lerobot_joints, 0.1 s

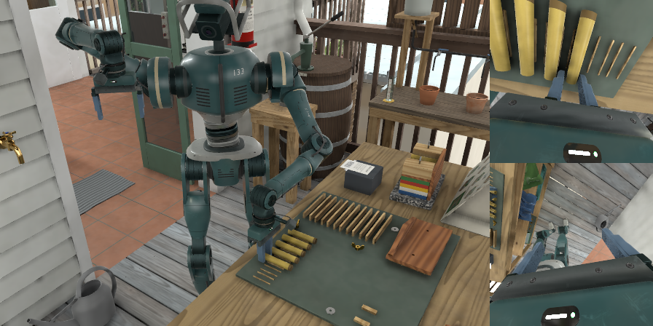R joints -10 128 33 112 -49 92 -143, 351 -300 444, 0 0 -100, 0 -100 0, 110. L joints 53 17 -67 68 -128 85 95, 525 104 25, 3 2 -100, 76 -65 2, 27. Torso joints 483. Base. Camera 1578 -11 920, -88 5 -47, 7 100 -3
{"right_j1.pos": -10.2, "right_j2.pos": 127.8, "right_j3.pos": 32.6, "right_j4.pos": 111.7, "right_j5.pos": -48.6, "right_j6.pos": 91.6, "right_j7.pos": -143.2, "right_grip.pos": 100, "left_j1.pos": 53.5, "left_j2.pos": 17.1, "left_j3.pos": -67.1, "left_j4.pos": 68.5, "left_j5.pos": -127.9, "left_j6.pos": 85.4, "left_j7.pos": 95.2, "left_grip.pos": 25, "t1.pos": 483.1, "forward.pos": 0.0, "left.pos": 0.0, "turn_left.pos": 0.0}

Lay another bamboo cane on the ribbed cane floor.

{"right_j1.pos": -10.2, "right_j2.pos": 127.8, "right_j3.pos": 32.6, "right_j4.pos": 111.7, "right_j5.pos": -48.6, "right_j6.pos": 91.6, "right_j7.pos": -143.2, "right_grip.pos": 100, "left_j1.pos": 53.4, "left_j2.pos": 17.0, "left_j3.pos": -67.0, "left_j4.pos": 68.4, "left_j5.pos": -128.0, "left_j6.pos": 85.5, "left_j7.pos": 95.6, "left_grip.pos": 0, "t1.pos": 483.1, "forward.pos": 0.0, "left.pos": 0.0, "turn_left.pos": 0.0}
